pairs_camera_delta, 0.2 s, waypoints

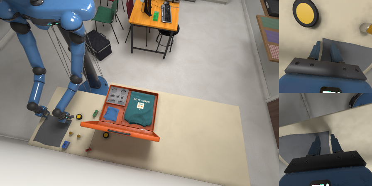R -908 214 1331, -6 46 89, 22 -86 46, 35. L -691 266 1322, -5 46 89, -23 86 -46, 36. Base. Camera 1377, 5 -43 -90

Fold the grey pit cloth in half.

R: position x=-2 y=+6 z=+13 rotation rx=-0.1 ry=+0.0 rz=+0.0 | L: position x=-1 y=+6 z=+12 rotation rx=-0.1 ry=+0.0 rz=+0.0 | base forward=+0 left=+0 turn_left=+0.0
